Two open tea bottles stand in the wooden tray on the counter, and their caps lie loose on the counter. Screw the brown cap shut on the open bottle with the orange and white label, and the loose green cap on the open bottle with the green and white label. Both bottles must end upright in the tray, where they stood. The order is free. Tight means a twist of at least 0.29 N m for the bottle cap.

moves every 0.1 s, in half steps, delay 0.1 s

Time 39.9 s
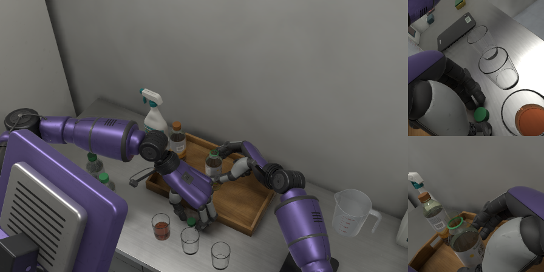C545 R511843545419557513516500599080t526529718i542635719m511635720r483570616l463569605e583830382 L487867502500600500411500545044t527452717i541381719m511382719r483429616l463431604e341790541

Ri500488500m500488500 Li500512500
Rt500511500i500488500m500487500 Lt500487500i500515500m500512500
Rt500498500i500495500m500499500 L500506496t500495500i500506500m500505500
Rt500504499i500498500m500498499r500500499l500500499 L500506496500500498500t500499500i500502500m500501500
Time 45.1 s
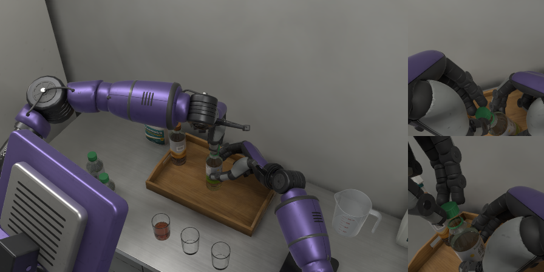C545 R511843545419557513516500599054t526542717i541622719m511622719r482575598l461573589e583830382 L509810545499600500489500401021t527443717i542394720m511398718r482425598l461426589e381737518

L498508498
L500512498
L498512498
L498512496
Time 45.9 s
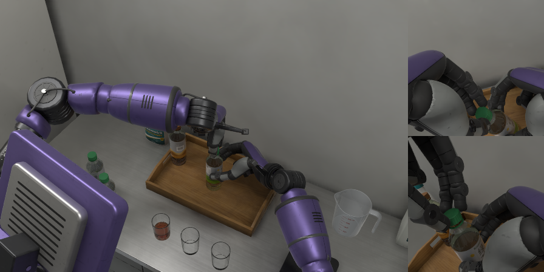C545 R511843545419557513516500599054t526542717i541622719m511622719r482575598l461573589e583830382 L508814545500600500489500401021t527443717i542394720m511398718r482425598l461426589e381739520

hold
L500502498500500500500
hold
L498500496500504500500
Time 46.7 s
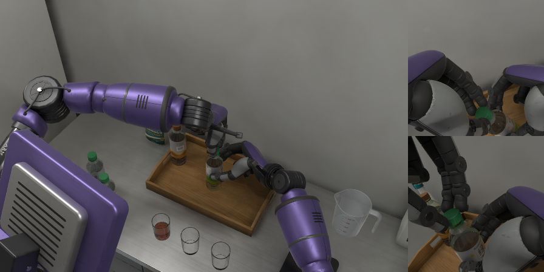C545 R511843545419557513516500599054t526542717i541622719m511622719r482575598l461573589e583830382 L508814545499600502471501404021t527443717i542394720m511398718r482425598l461426589e375740523

L498500498496560498500
L498502496498560496500
L498502498498560496500i497514495m500504499
L498500498498560496500
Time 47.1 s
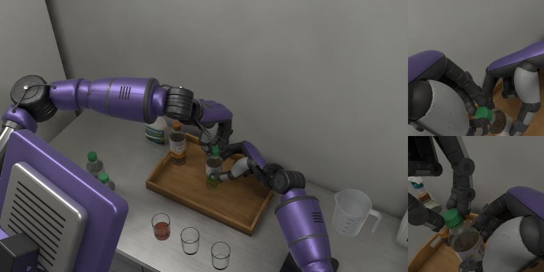C545 R511843545419557513516500599054t526542717i541621719m511622719r482575598l461573589e583830382 L508814545498600501432500427021t527443717i542394720m511398718r482425598l461426589e362746531

L498500498496558496500
L498498498496558496500
L498500500496558496500
L500500498498558496500
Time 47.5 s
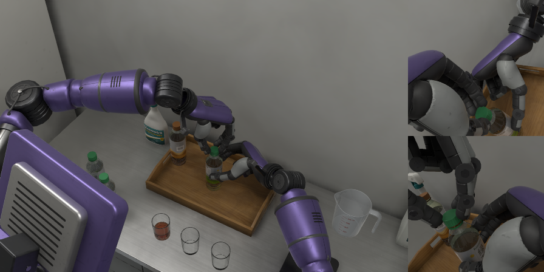C545 R511843545419557514516500599054t526542718i541621719m511622719r482575598l461573589e583830382 L508814545498600502407499464021t527443717i541394719m511398719r482425598l461426589e355756535

L500498498498558498500
L500498498498558498500
L500500498498558498500
L498500498498558500500
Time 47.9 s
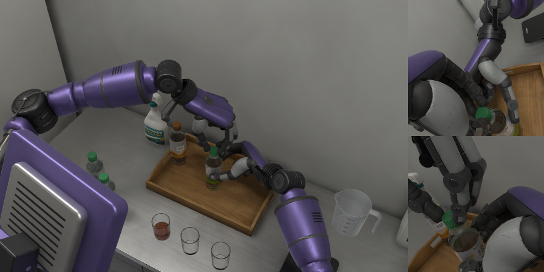C545 R511843545419557514516500599054t526542718i541621719m511622719r482575598l461573589e583830382 L508814546500600502400500509021t527443717i541394719m511398719r482425598l461426589e358766537

L500500496498558502500
L500500496498556502500
L500500496500556502500
L498498496502558502500
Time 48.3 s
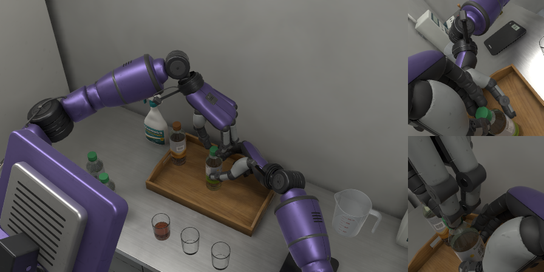C545 R511843545419557514516500599054t526542718i541621719m511622719r482575598l461573589e583830382 L509814546501600500415501552021t527443717i541394719m511398719r482425598l461426589e371772533

L500498486502560504500
L498500486502548506500
L496500488
L492500494
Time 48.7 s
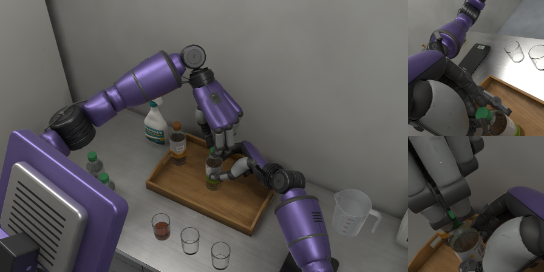C545 R511843545419557513516500599054t526541718i541621719m511622719r482575598l461573589e583830382 L509814545503600498444503583021t527443717i541394719m511399719r482425598l461426589e392769521

L490500496t502481495
hold
Lt501489497i499508497m500502499
Lt500499500i500501500m500501500l500500501
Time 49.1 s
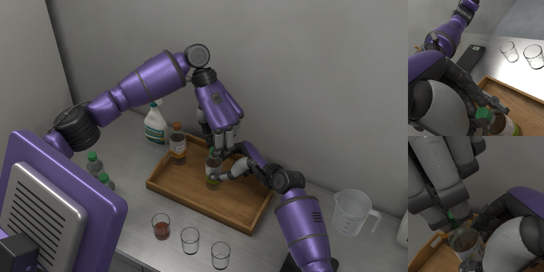C545 R511843545419557513516500599054t526541718i541621719m511622719r482575598l461573589e583830382 L509814545501600499445501583021t527443717i541394719m511398719r482425598l461426589e395768519

Lt500501500i500499500m500499500l500500501
Ri498488497m500489497r500501499 Lt500503500i499497500m500497500l501500500
Lt500503500i499497500m500496500l501500500
Li500498500m500497500
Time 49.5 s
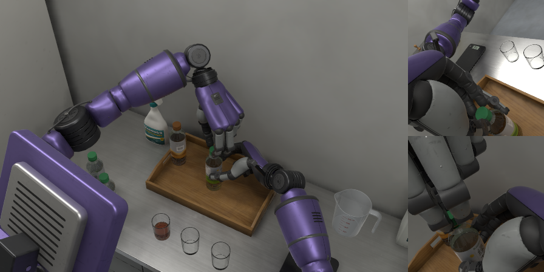C545 R511843545419557513516500599054t526541718i541621719m511622719r482575598l461573589e583830382 L509814545500600500445500583025t527446718i542392720m510397719r482425598l461426589e395768519

Lt501500500
hold
L496498494500494500500t500503500i500496500m500491500r500503504l501502503
L496498496500480500500m500489500r501505506l500502505e496502502
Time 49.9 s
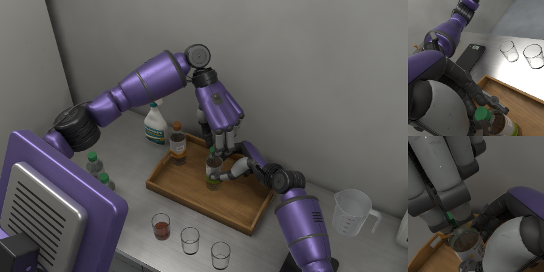C545 R511843545419557513516500599054t526542718i541621719m511622719r483575598l461573589e583830382 L509815545500600500445500583029t527447718i541390720m510394719r482425598l461426589e395768519

L496498498500470498500m501491500r501503511l501504509
L494496500500466496500m500498501r501501507l500501504
L496494498500466496500r500501505l502503506
L496496498498466496500m500502500r499500504l502502505
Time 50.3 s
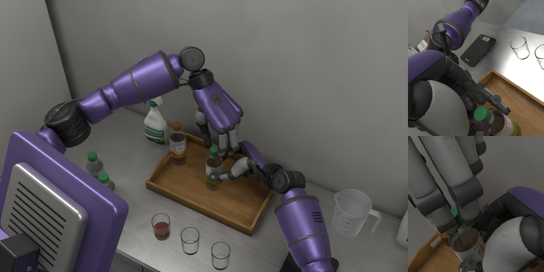C545 R511843545419557513516500599054t526542718i541621719m511622719r483575598l461573589e583830382 L509815545499600501430499571039t527450718i541386720m511384719r483429608l461430597e384769526

L498496498498458496500r499500504e453512523
L496496498498444496500r499500504l501500503
L496494496498436496500r500500504l500500503
L496492496500438494500
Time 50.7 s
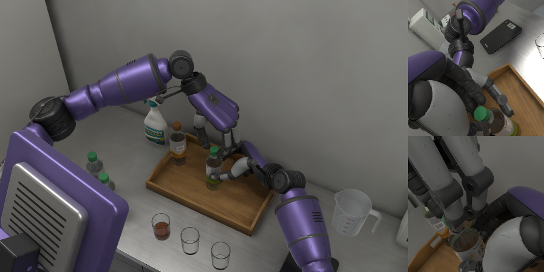C545 R511843545419557513516500599054t526542718i541621719m511622719r483575598l461573589e583830382 L509815545498600501410498544038t527450718i541386720m511386719r483430613l463432602e370769533

L498494496500440494500e456486513
L496494496500442496500
L496494496500444496500
L498498496500444498500
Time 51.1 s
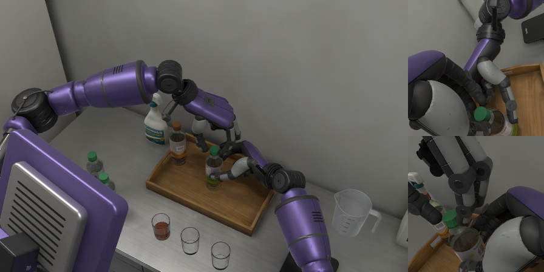C545 R511843545419557513516500599054t526542718i541621719m511622719r483575598l461573589e583829382 L508815545499600500400499497038t527450718i541386720m511386719r483430615l463432605e356763536

L500498496502444498500e512450486
L500494496502442500500
L498492494502440500500
L498496496502438502500e555464474
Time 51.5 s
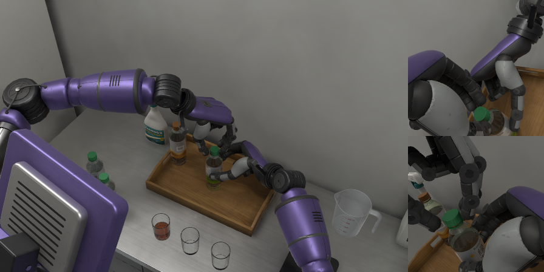C545 R511843545419557513516500599054t526542718i541621719m511622719r483575598l461573589e583830382 L508815545501600499411500454038t527450718i541386720m511386719r483430615l463432605e354751534

L500498498502436504500
L502496496502428504500
L502496494502420504500e609476449
L500496494502414506500
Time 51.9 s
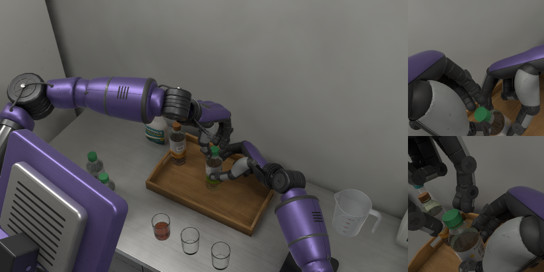C545 R511843545419557513516500599054t526542718i541621719m511622719r483575598l461573589e583829382 L508815545502600499445500416038t527450718i541386720m511386719r483430615l463432605e364742529

L502496494502408508500t500498500i500502500m500501500e644496424
L502498494502408508500t500497500l501499499
L504496494504412508500t500499500l501499500e648548420
L502500494504432506500t499492500i500506500m500508500
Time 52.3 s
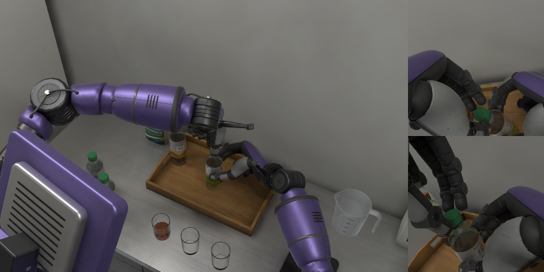C545 R511843545419557513516500599054t526542718i541621719m511622719r483575598l461573589e583830382 L509815545502600498511498401036t527449718i541388720m511386719r483430615l463432604e387738516

L500506494504468506500t499490500m500511500
L498508494t500495500i500506500
L498502496502502502500i500502500m500501500
Lt501491497i499505499m500504498r500500498l500500498
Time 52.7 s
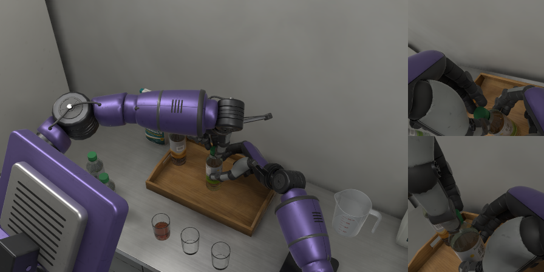C545 R511843545419557513516500599054t526542718i541621719m511622719r483575598l461573589e583829382 L509815544500600500541500409024t526444718i542393720m511393720r483429616l463431604e401743507

Lt502480494i499509497m499508496r500500495l500500495
Lt502473491i498512495m499512494r500500495l501500495
L498500496500512500500t502475492r500500495l501499496
L498500496500534500500t502477493i498512496m500512495r500499495l501499496
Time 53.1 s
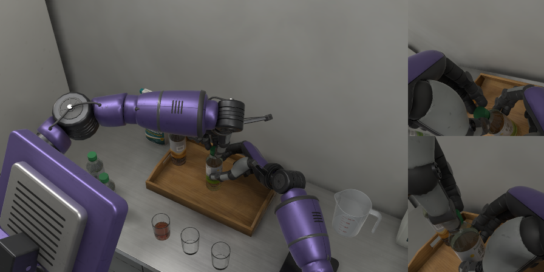C545 R511843545419557513516500599054t526542718i541621719m511622719r483575598l461573589e583829382 L509815544499600500541500409022t527442717i542394719m511394719r483430611l463431600e401743507

L496500498500552500500t501482495i498510498m500509497r500499495l501499496
L494500498498560498500t501479494i498511497m500510496r500499495l501499496
L496500498498560498500t501476493i498512497m499512496r499499495l500499496
L496500498496560498500t502475492i498513496r499499495l500499496
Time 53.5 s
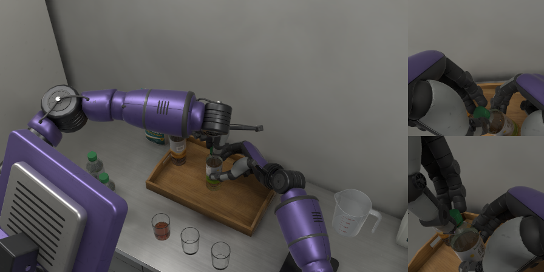C545 R511843545419557513516500599054t526542718i541621719m511622719r483575598l461573589e583829382 L509815544498600501508501400021t527441717i542394720m511394719r483429606l463430595e390742515

L496500498496560498500r499499495l500499496
L496500498496558496500m500512495r500498496l500499497
Rt501525494i499488497 L496498498496558496500l500499498
L496500498498558496500r499497498l500499498
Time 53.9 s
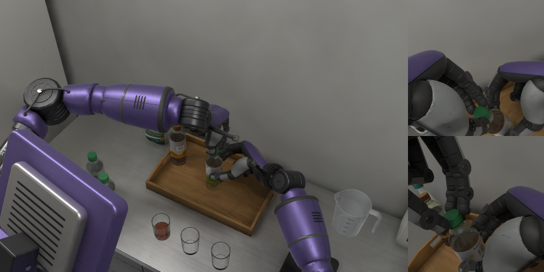C545 R511843545419557513516500599054t526542718i541621719m511622719r483575598l461573589e583829382 L509815544498600501464500407021t527441717i542394720m510394719r483428600l462428590e374744525

L496500500498558496500
L496500500496558496500
L496500500496558496500
L498500500496558496500
